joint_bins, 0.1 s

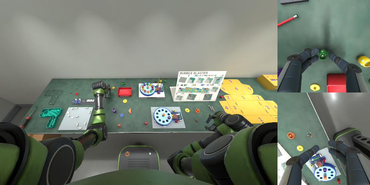R joints 58 -6 138 24 -98 152, 296 -482 914, 0 0 -100, -94 34 0, 24, tips 0 -21 145, 12 20 146, -12 20 146. L joints 11 18 85 14 -67 159, 628 301 778, -4 0 -100, 99 -17 -4, 26, tips 0 22 146, 12 -21 147, -12 -21 147. Torso joints 569. Base. Head 0 54. Camera 106 0 1565, 58 0 -81, 0 -100 0

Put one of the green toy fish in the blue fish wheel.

128 128 128 128 128 128 48 128 128 128 128 128 128 128 128 128 128 128 128 128 128 128 10 128 127 128 128 129 128 128 129 128 128 128 128 128 128 128
